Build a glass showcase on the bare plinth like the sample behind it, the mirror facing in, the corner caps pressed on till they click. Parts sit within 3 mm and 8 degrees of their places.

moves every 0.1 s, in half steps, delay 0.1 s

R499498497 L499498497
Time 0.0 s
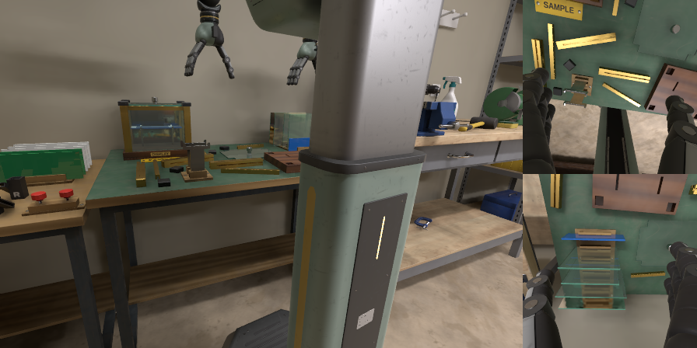C517 R547484533500600501413500451126t500425645i523574647m500574647r477574647e610381503 L459481484499600500587501549126t500576645i523426647m500426647r477426647e422374427

hold
R501496498
R505496498
R511494501503502499500
R514492502
R518490504502504501500e506492492
R522488504502504501500
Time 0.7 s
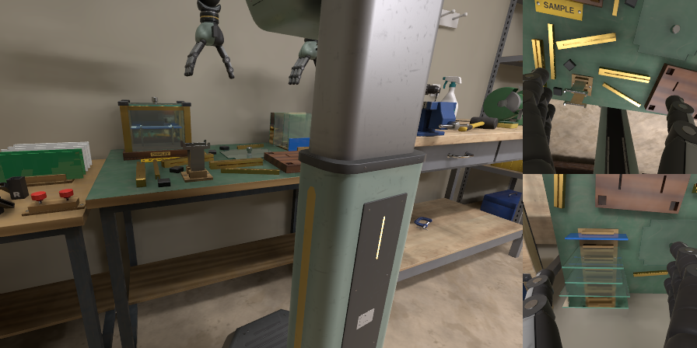C517 R550483534500600502413501451126t500425645i523574647m500574647r477574647e612381502 L459481484499600500587501549126t500576645i523426647m500426647r477426647e422374427

R526486506503504499500
R529486505503504499500e515494487
R531486506504506500500e517492484
R533486505504506502500e519492483
R539486503502506501500e525494481
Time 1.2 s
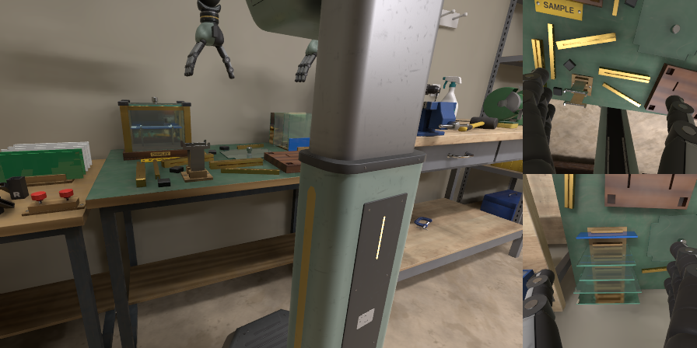C517 R556480536500600504411501455126t500425645i523574647m500574647r477574647e617379498 L459481484499600500587501549126t500576645i523426647m500426647r477426647e422374427

R539486501502506501500e525496481
R541486502504508502500e526498477
R542486500504508502500e529500476
R541488497501508503500e529504476
R540490495500508504500e529506476
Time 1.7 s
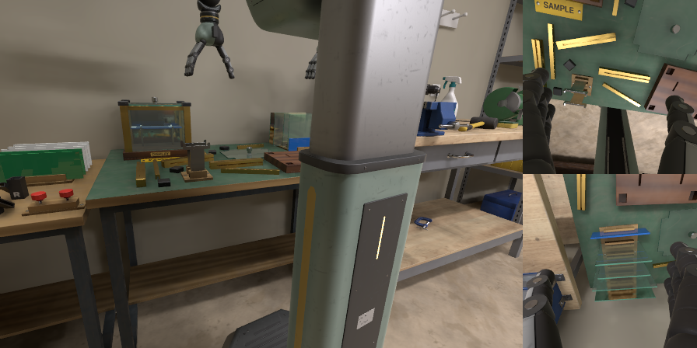C517 R568477538498600506408500461126t500425645i523574647m500574647r477574647e626379491 L459481484499600500587501549126t500576645i523426647m500426647r477426647e422374427

R539494492500506504500e533508473
R538496489500506504500e533510473
R535498488499506506500e534516474
R530502483498506508500e534520474
R525506481498504508500e534522476
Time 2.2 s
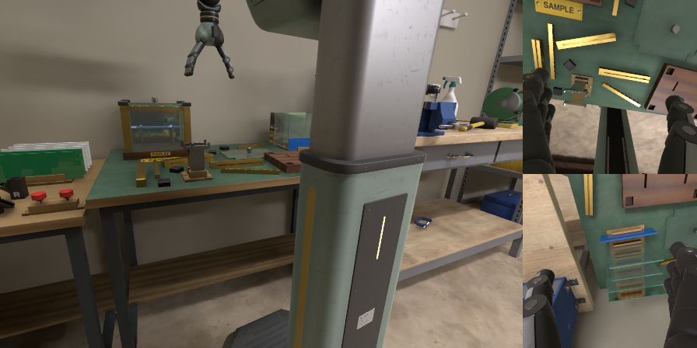C517 R579476536493600506406495467126t500425645i523574647m500574647r477574647e637382483 L459481484499600500587501549126t500576645i523426647m500426647r477426647e422374427

R518508480498502508500e530526479
R514510480498502510500e530532479
R507512477497500512500e529536481
R500514476497498512500e524538487
R492518474496496514500e523542489
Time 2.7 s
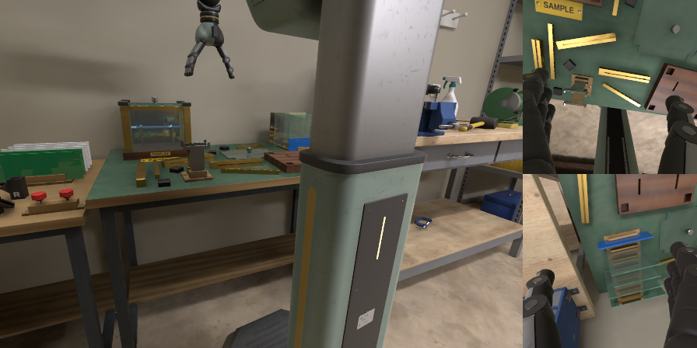C517 R584479532483598504406485470126t500425645i523574647m500574647r477574647e646391476 L459481484499600500587501549126t500576645i523426647m500426647r477426647e422374427

R485520475496494514500e518546495
R477518474496492514500e516550499
R471518473496490514500e512552503
R464516474496490514500e507552508
R459514474498488514500e502550510
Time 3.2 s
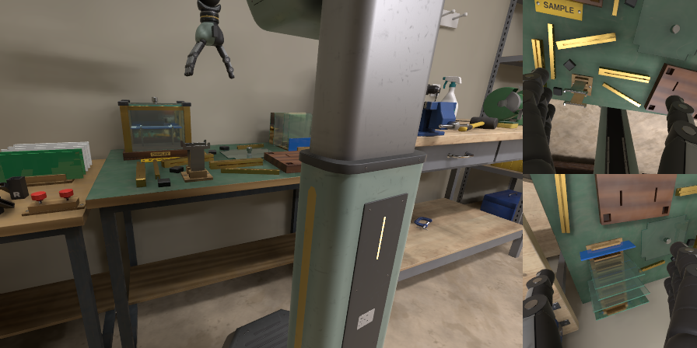C517 R579484525470595499411472465126t500425645i523574647m500574647r477574647e651403474 L459481484499600500587501549126t500576645i523426647m500426647r477426647e422374427

R455512474498484513500e499552515
R448510473498482513500e494550522
R447508472498480513500e491546524
R444506473499478511500e486540529
R444502473500478509500
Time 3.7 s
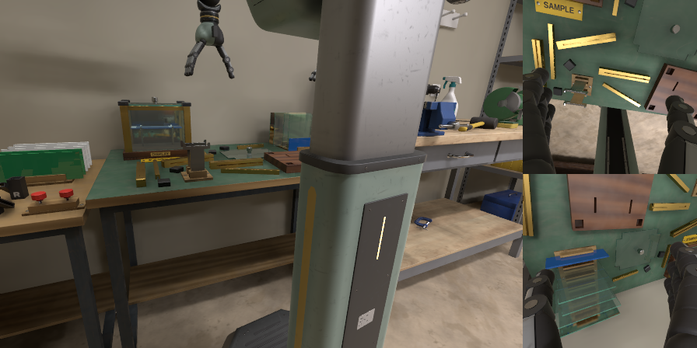C517 R566488519460591491421460453126t500425645i523574647m500574647r477574647e651415477 L459481484499600500587501549126t500576645i523426647m500426647r477426647e422374427

R445500472500476509500
R447496472503476508500e477528534
R450494474504476506500e474514536 Le503498504
R454494476505474504500e474506536 L500500496
R450490474505470503500e466502544
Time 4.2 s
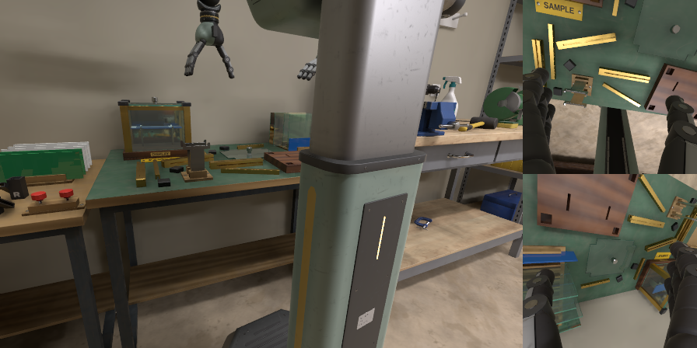C517 R552489512456588483436456437126t500425645i523574647m500574647r477574647e646422485 L459481484499600500587501549126t500576645i523426647m500426647r477426647e422374427

R451488472506468501500e462494546
R462488478507472499500e466492539
R470488479508474497500e468486536
R476490480511476496500e467482528
R483490485511478496500e470480526
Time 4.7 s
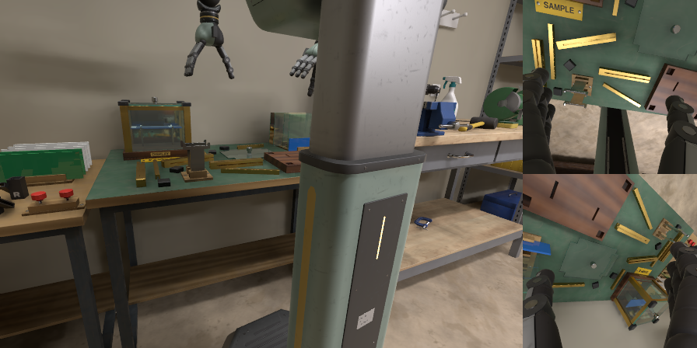C517 R541486506461589477455460420126t500425645i523574647m500574647r477574647e638420495 L459481484499600500587501549126t500576645i523426647m500426647r477426647e422374427

R488490488510478494500e472472527
R491488491510478494500e469466523
R494488493511480492500e468464520
R498488495511482492500e470464517
R502488496511484490500e475462515
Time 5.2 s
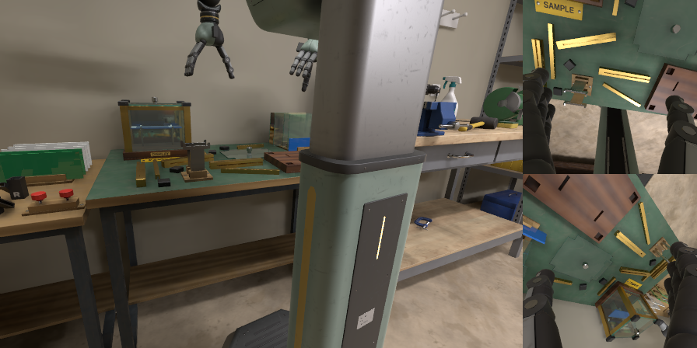C517 R538484504471593479471470409126t500425645i523574647m500574647r477574647e630413501 L459481484499600500587501549126t500576645i523426647m500426647r477426647e422374427

R507488499511486490500e475462510
R510488502510486489500e478464509
R512488503510486489500e479464508
R513488506511488490500e483462503
R513488506511490492500e485462499
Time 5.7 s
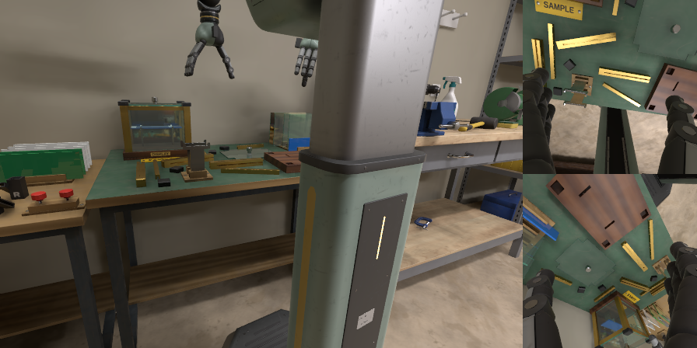C517 R541481505482597485482482403126t500425645i523574647m500574647r477574647e625403503 L459481484499600500587501549126t500576645i523426647m500426647r477426647e422374427

R515488505509492491500e486464498
R515488505509494491500e486466498
R514488507509494491500e486468498
R514486507507494490500e487470498
R514488507506496492500e488472497
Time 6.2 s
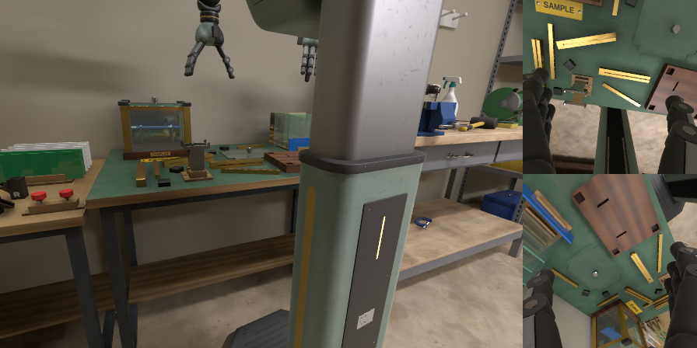C517 R545479507491599493488492401126t500425645i523574647m500574647r477574647e622393502 L459481484499600500587501549126t500576645i523426647m500426647r477426647e422374427

R514488507505496494500e492476494
R514490504505496494500e494478495
R512490503505498494500e493482497
R510492502504498495500e493484497
R508492502504498495500e495486497
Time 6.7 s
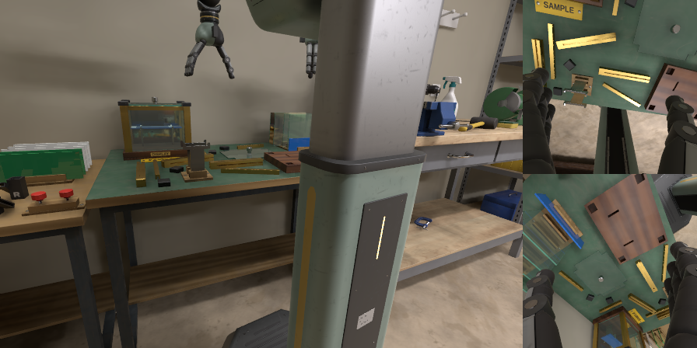C517 R549476510498600498492497400126t500425645i523574647m500574647r477574647e621387500 L459481484499600500587501549126t500576645i523426647m500426647r477426647e422374427

R504494500e494490499
R503496499e496494500
hold
hold
hold
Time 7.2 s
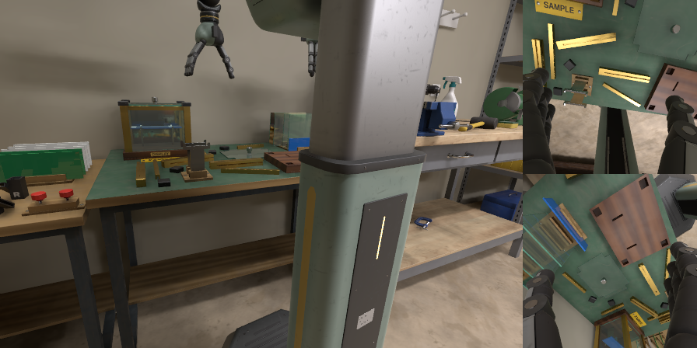C517 R550475511500600499492499400126t500425645i523574647m500574647r477574647e621385499 L459481484499600500587501549126t500576645i523426647m500426647r477426647e422374427

hold
hold
R498496495
hold
hold
R500498496
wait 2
B496495498
B487487496
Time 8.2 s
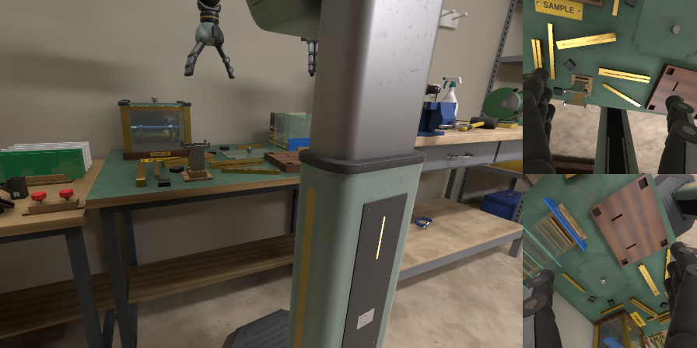C517 R550475510500600499492499400126t500425645i523574647m500574647r477574647e621385499 L459481484499600500587501549126t500576645i523426647m500426647r477426647e422374427

R504498495502500501500 B477477493
R514498493502500501500 B469469489
B462463487
B457458486
B456457485
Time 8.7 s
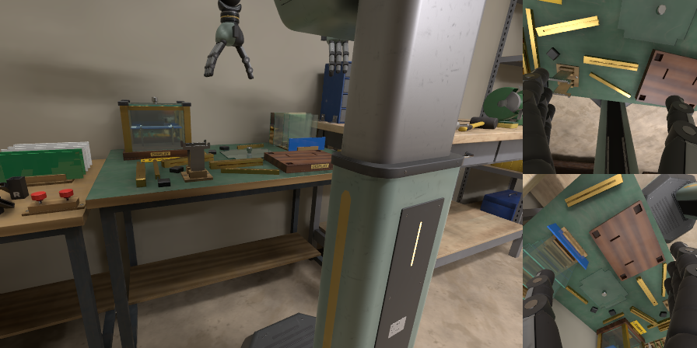C517 R568475506500600500490500401126t500425645i523574647m500574647r477574647e642385491 L475481481500600500589500546126t500576645i523426647m500426647r477426647e441374425

R496498500 B458458485
B461462487
B467468489
B474475491
B485485494
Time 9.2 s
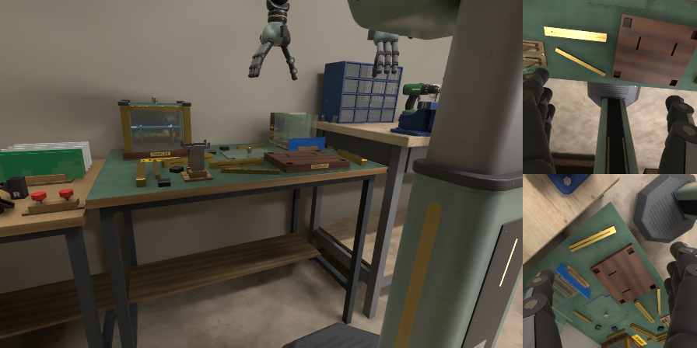C517 R608475494500600500484500401126t500425645i523574647m500574647r477574647e676385477 L515481474499600500591501541126t500576645i523426647m500426647r477426647e473374421

B494493497
hold
hold
hold
hold
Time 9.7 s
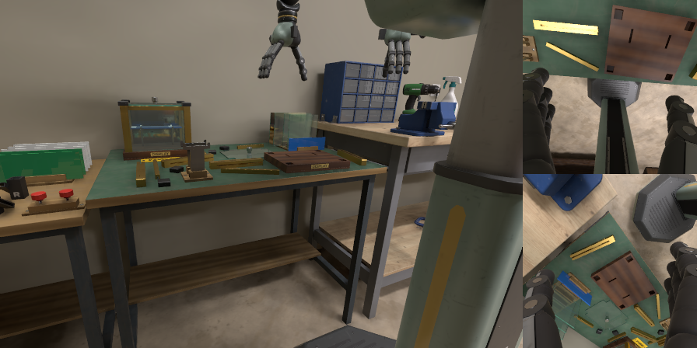C517 R613475492500600500483500401126t500425645i523574647m500574647r477574647e682384474 L520482474500600500591501540126t500576645i523426647m500426647r477426647e478374421

hold
hold
hold
hold
hold
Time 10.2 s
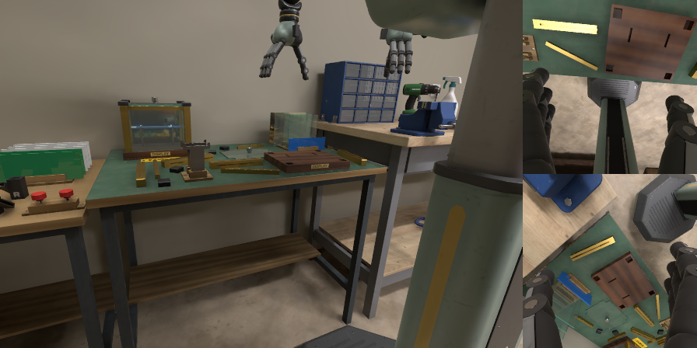C517 R615475491500600500483500401126t500425645i523574647m500574647r477574647e683385474 L521481473499600500592501540126t500576645i523426647m500426647r477426647e479374421

L474514485500484500500t500498500i500502500m500502500r500502500
L447528472500464500500t500495500i500505500m500505500r500505500
L425540462500452500500t500492500i500508500m500508500r500508500
L412548461500444500500t500490500i500510500m500510500r500510500e429548464
L409552459500442500500t500490500i500511500m500511500r500511500e422564459
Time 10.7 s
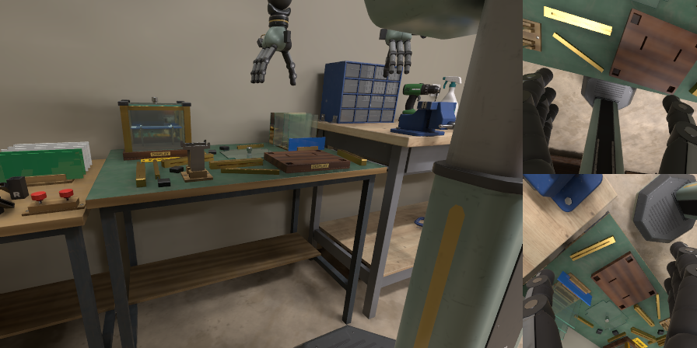C517 R614475492500600500483500401126t500425645i523574647m500574647r477574647e683385474 L511487469499600500580501560122t500571645i523431647m500431647r477431647e471378417

L411552460502442501500t500491500i500511500m500511500r500511500e423576452
L411550460502442501500t500493500i500511500m500511500r500511500e435566447
L410550457500442500500t500494500i500511500m500511500r500511500e447556444
L411550458499442502500t500494500i500511500m500511500r500511500e449562440
L411550460499442502500t500493500i500511500m500511500r500511500
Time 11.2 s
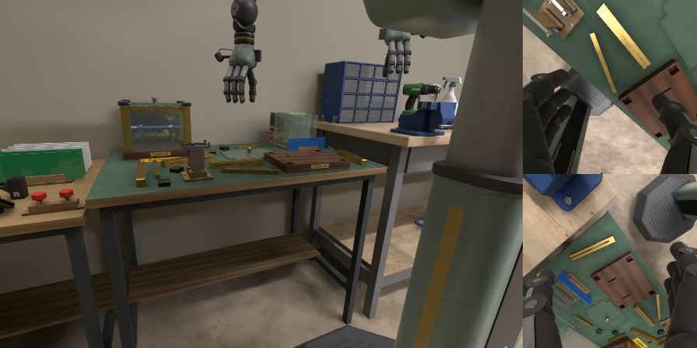C517 R614475492500600500483500401126t500425645i523574647m500574647r477574647e683385474 L486501459500600500536500593093t500559646i523448647m500448647r477448647e451396402

L409550459500440500500t500492499i500511500m500511500r500511500
L410552462502442501500t500491499i500512500m500512500r500512500e470548442
L412552461499444502500t500490500i500512500m500512500r500512500e475554446
L419550461499446502500t500490500i500512500m500512500r500512500e482544454
L437548470500456500500t500490500i500512500m500512500r500512500
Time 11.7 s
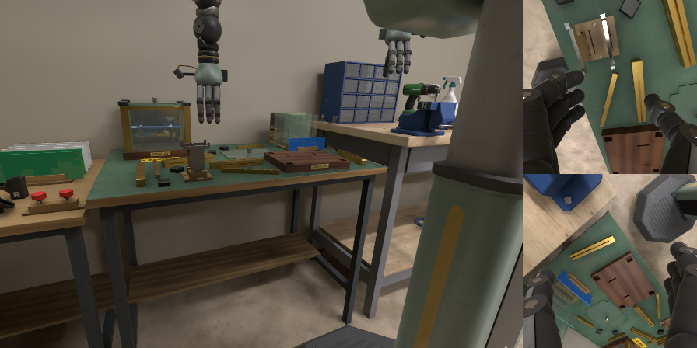C517 R614475491500600500483500401126t500425645i523574647m500574647r477574647e683385474 L461516448500600500482500598066t500549645i523465647m500465647r477465647e442411385

L460540481502472501500t500490500i500512500m500512500r500512500
L482520491501488503500t500489500i500506500m500506500r500506500
L495506496t500489500i500506500m500506500r500506500
Lt500488500
L503496499500500500500t500488500
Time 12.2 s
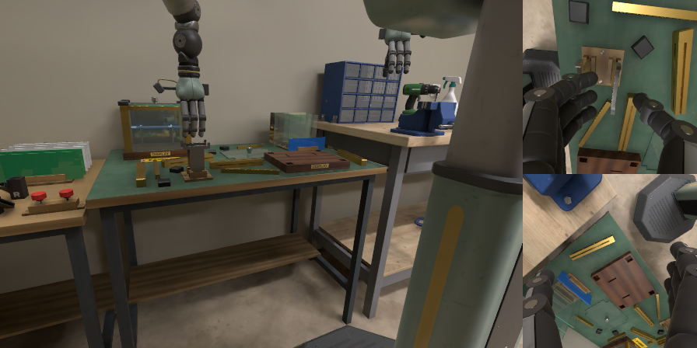C517 R614475491500600500483500401126t500425645i523574647m500574647r477574647e683385474 L451524444500600500459500591039t500535645i523478647m500478647r477478647e440416380

Lt500496499i500503499m500503499r500503499
L501498498t500484495i500509497m500509497r500509497
L502500501t500497500i500500499m500500499r500500499
L503506508500502500500t500499500i500499500m500499500r500499500
L504512515t500501502i500496502m500496502r500496502
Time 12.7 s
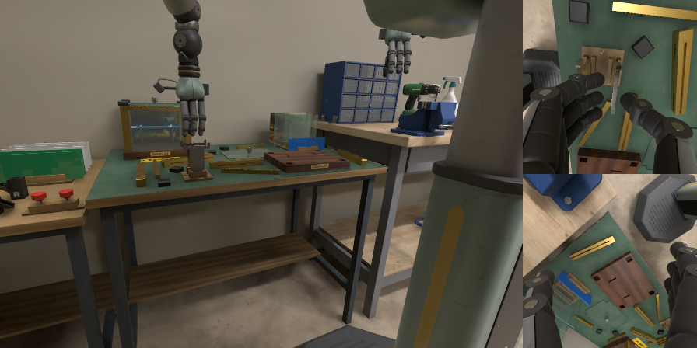C517 R614475491500600500483500401126t500425645i523574647m500574647r477574647e683385474 L451524444500600500459500591016t500520643i523485645m500485645r477485645e440416380

L506510512501502498500
L504508506
L500518500
L502532496
L502540496
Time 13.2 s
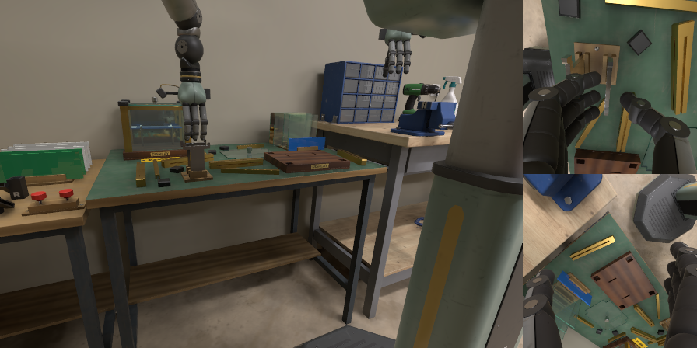C517 R614475491500600500483500401126t500425645i523574647m500574647r477574647e683385474 L452528447501600500460500592022t500521645i523481647m500481647r477481647e441418384

L501536498
L501522498
hold
hold
hold
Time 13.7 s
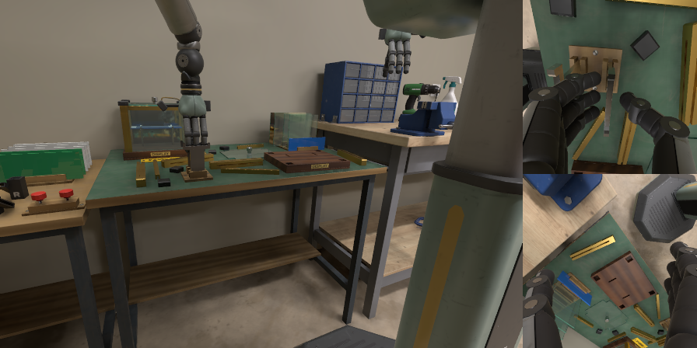C517 R614475491500600500483500401126t500425645i523574647m500574647r477574647e683385474 L452536447501600500461500592022t500521645i523481647m500481647r477481647e441421386

hold
hold
L501496498
hold
hold
hold
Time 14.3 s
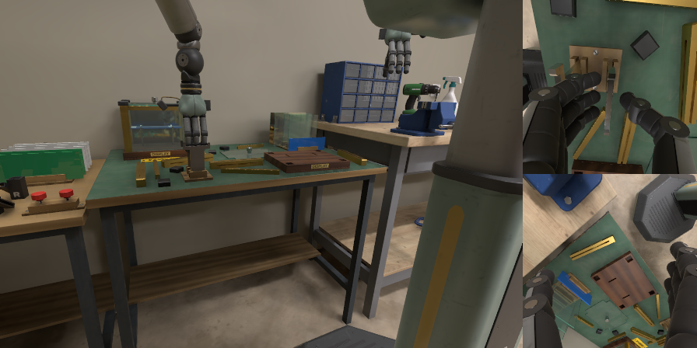C517 R614475491500600500483500401126t500425645i523574647m500574647r477574647e683385474 L452536447501600500460500592022t500521645i523481647m500481647r477481647e441421386

Lt500496500i500505500m500505500r500505500
L501500498t500494500i500506500m500506500r500506500
Li500506500m500506500r500506500
L503500499t500494499i500506499m500506499r500506499
Lt500494499i500506499m500506499r500506499
Lt500495500i500506500m500506500r500506500
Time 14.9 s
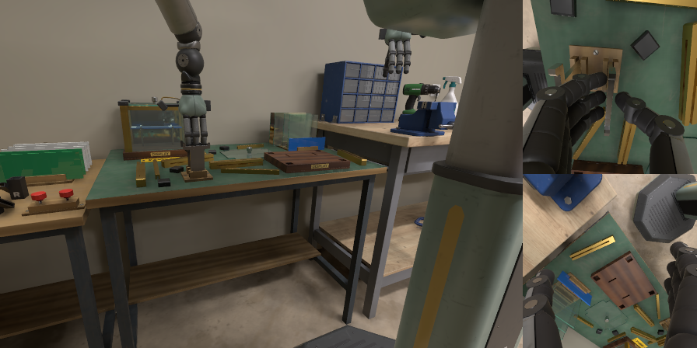C517 R614475491500600500483500401126t500425645i523574647m500574647r477574647e683385474 L452536447501600500460500592008t500515645i523488647m500488647r477488647e441421386

Lt500496500i500505500m500505500r500505500
Lt500501500i500501500m500500499r500505500
Lt500489495i500505497m500505497r500505497
Lt500478488i500511494m500511494r500510494
L501494498t500470481i500515492m500515493r500513492
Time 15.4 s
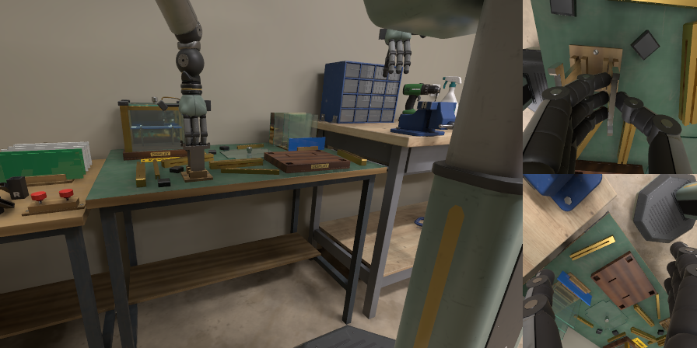C517 R614475491500600500483500401126t500425645i523574647m500574647r477574647e683385474 L452536447501600500460500592003t500513645i523492647m500492646r477494647e441421386

L501472498t500472483m500515493
L504450500500502500500i500515493m500516493r500513494
L525450512499514502500t500474484
L550462526499528502500
L571478541499542502500
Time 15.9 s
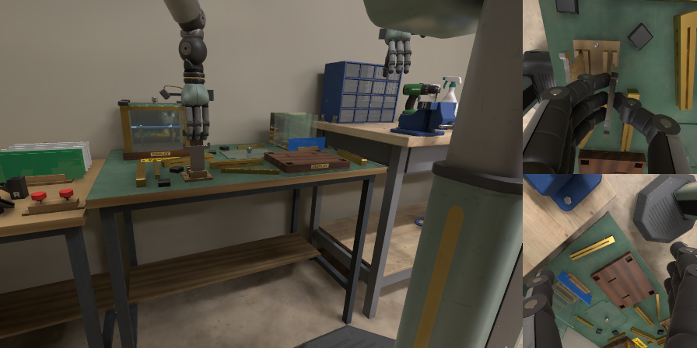C517 R614475491500600500483500401126t500425645i523574647m500574647r477574647e683385474 L455527448500600500467500595000t500510644i523493646m500492646r477494646e441418385

L583490548498550504500
L590496549496552503500
L590498547496552503500e544492589
L590498547499552502500e551490588
L590496549499554502500
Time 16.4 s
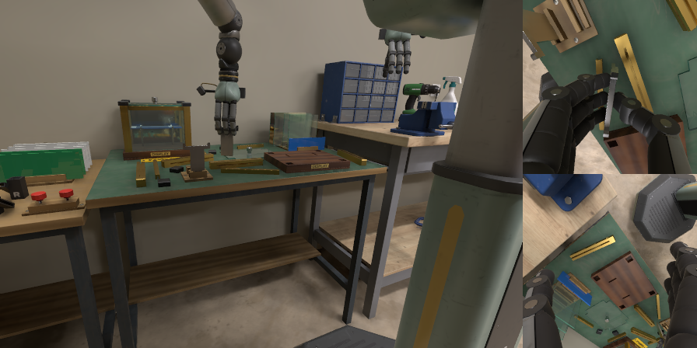C517 R614475492500600500483500401126t500425645i523574647m500574647r477574647e683385474 L478525462497600498514502599000t500510643i523493646m500492646r477494646e449416405

L586498547497552501500
L590500549497554501500
L586498547497552501500
L590498549497552501500
L590498549496552503500
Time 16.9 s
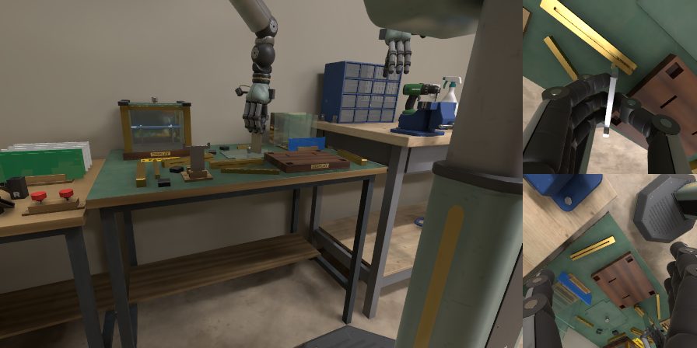C517 R614475492500600500483500401126t500425645i523574647m500574647r477574647e683385474 L502525476494600497560505580000t500510643i523493646m500492646r477494646e465414426

L586498547496552503500
L588498548496552500500
L581500545496548500500
L563506534497538501500
L543510522497526501500
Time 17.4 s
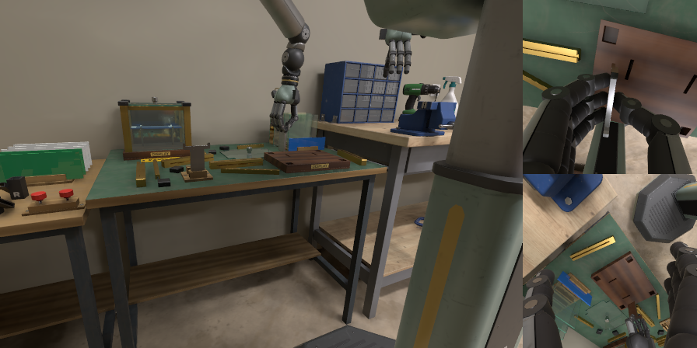C517 R614475492500600500483500401126t500425645i523574647m500574647r477574647e683385474 L526526489491600496590510543000t500510643i523493646m500492646r477494646e489415442

L518510509500512500500
L503506499
hold
hold
L499498497500500500500
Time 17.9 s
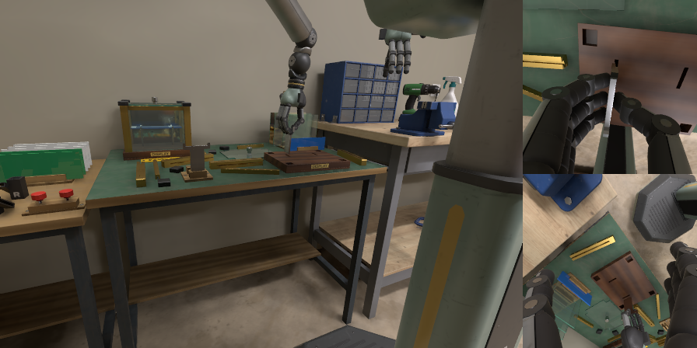C517 R614475491500600500483500401126t500425645i523574647m500574647r477574647e683384474 L529528491491599496593510535000t500510643i523493646m500492646r477494646e496417446

hold
hold
L499502497503500499500
L499504497504498495500i500516492
L497506496505496494500
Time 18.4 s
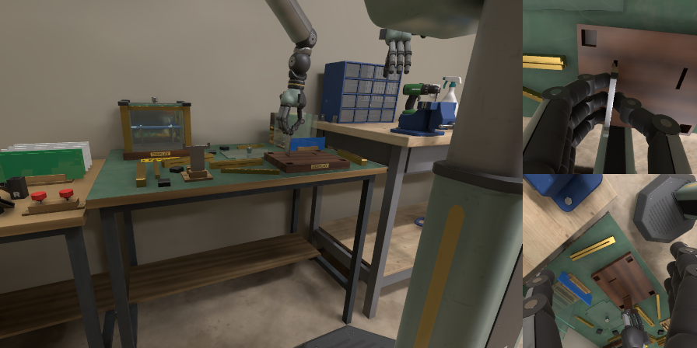C517 R614475492500600500483500401126t500425645i523574647m500574647r477574647e683385474 L530529491491600497593509535000t500510643i523493646m500492646r477494646e495417445

L496506498504496495500
L499504497504498497500
L501504498
L499508497
L499514497
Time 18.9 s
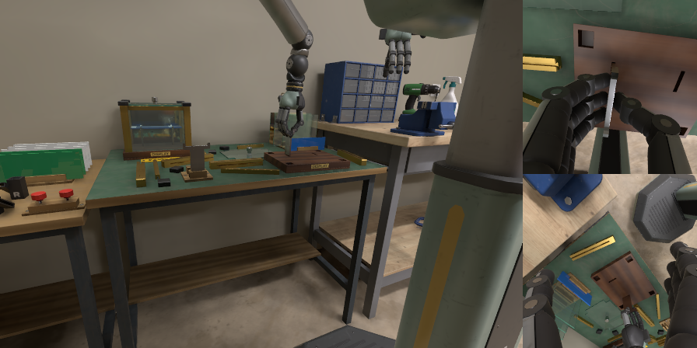C517 R614475492500600500483500401126t500425645i523574647m500574647r477574647e683385474 L529530492494600500592505538000t500510643i523493646m500492646r477494646e492418444

hold
L499502497
hold
hold
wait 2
L497498496
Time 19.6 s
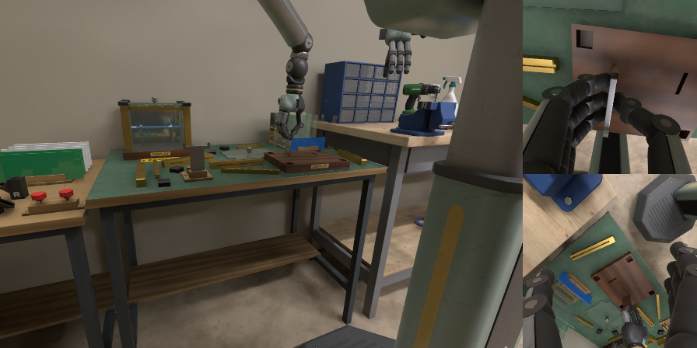C517 R614475492500600500483500401126t500425645i523574647m500574647r477574647e683385474 L529533492494600500592505538000t500510643i523493646m500492646r477494646e493420444

Le503494504
hold
hold
L500498496
hold
L497504496501500498500
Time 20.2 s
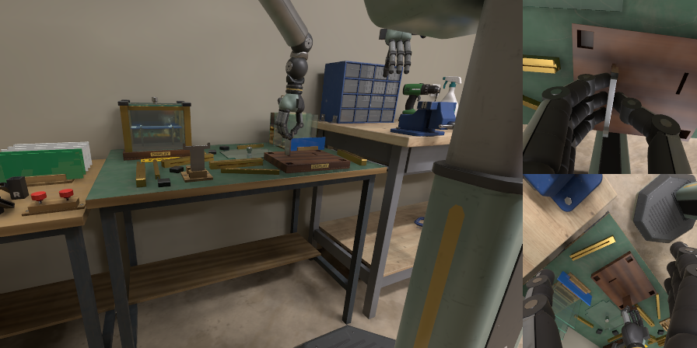C517 R614475492500600500483500401126t500425645i523574647m500574647r477574647e683385474 L529533492494600500593505538000t500510643i523493646m500492646r477494646e493419444

L495512496503498495500
L496518494
L497518496
L499514497
hold
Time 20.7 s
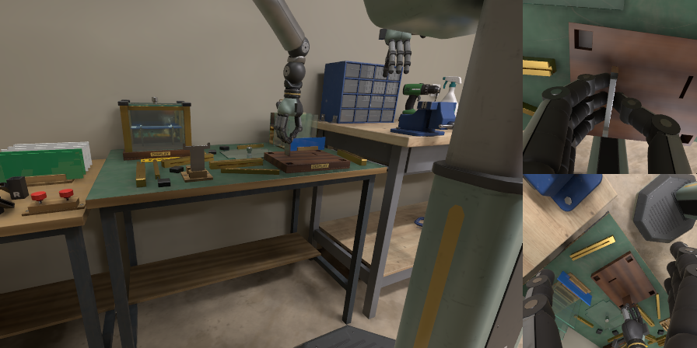C517 R614475491500600500483500401126t500425645i523574647m500574647r477574647e683385474 L529536491497600501592503539000t500509643i523493646m500492646r477494646e491421444

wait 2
Lt500481489i500512494m500513494r500510495
L500502496t500493497i500504498m500505498r500504498
Lt500501500i500499500m500499500r500499500
L499500497
Li500499500m500499500r500499500
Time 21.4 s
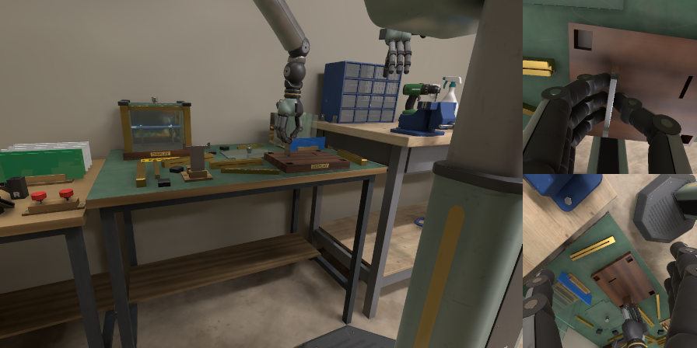C517 R614475492500600500483500401126t500425645i523574647m500574647r477574647e683385474 L529536491497600501592503539003t500511644i523492646m500491646r477492646e491421444

Lt500501500r500499500
Lt500503500i500497500m500497500r500497500
L499494497t500508500i500491500m500492500r500491500
L499468497t500511501i500490500m500491500r500489500
L494442493501496498500t500508501i500493500m500494500r500492500
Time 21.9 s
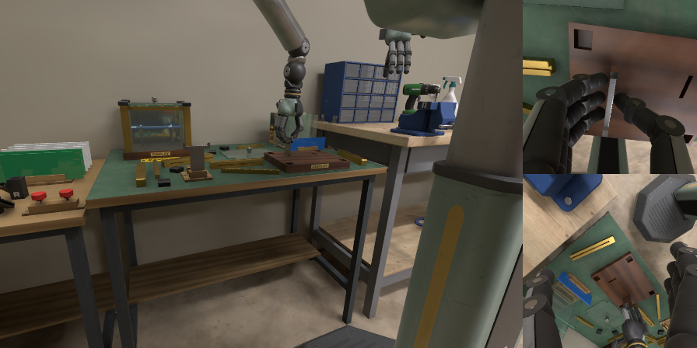C517 R614475492500600500483500401126t500425645i523574647m500574647r477574647e683385474 L529536491497600501592503538012t500516644i523486646m500486646r477487646e491421444

L471444473501482498500t500503501
L444462451501466498500
L425478438501454498500
L420488435501450498500
L421492434501450498500
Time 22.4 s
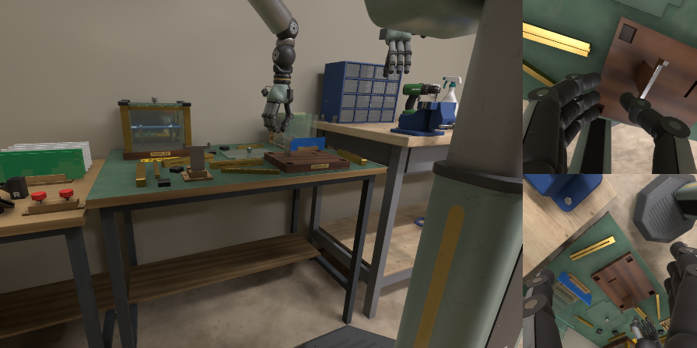C517 R614475491500600500483500401126t500425645i523574647m500574647r477574647e683385474 L516525481498600501578501562021t500520645i523482646m500482646r477481646e476414435

L421494434500450500500
L421494434500450500500e436496434
L423494434501450498500
L423494433499450497500
L420494431498450499500
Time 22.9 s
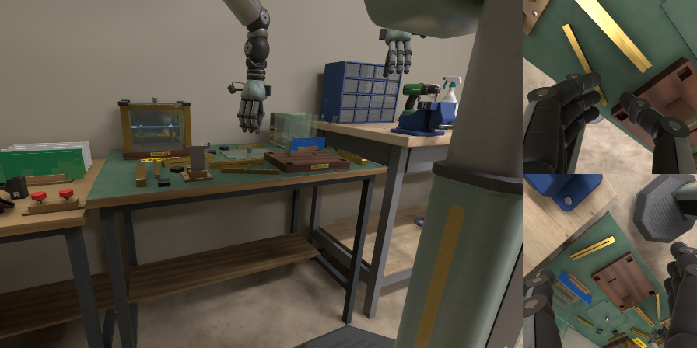C517 R614475492500600500483500401126t500425645i523574647m500574647r477574647e683385474 L495523463499600501540499592021t500520645i523481646m500482646r477481646e456413416

L419492433500450500500
L419494433500450500500
L419494433500448500500
L423494434499450497500e471498411
L421496434499450497500
